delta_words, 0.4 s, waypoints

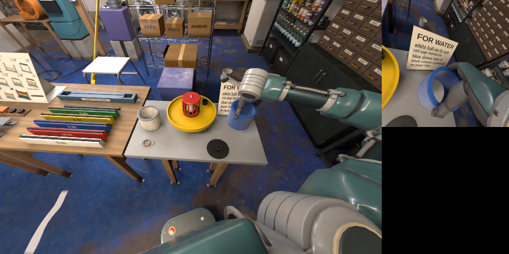R 238 422 422, -1 100 0, 63 0 78, 96, tips 16 -15 121, 21 113 119, 4 111 124, -13 107 121, -27 101 104. Base. Camera 601, 0 80 60, 100 0 0

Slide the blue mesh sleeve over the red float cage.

R left 66 up 68 away 21 ccw 23 close 1t495506501i500490503m501489502r500495502l499503498 B500500500
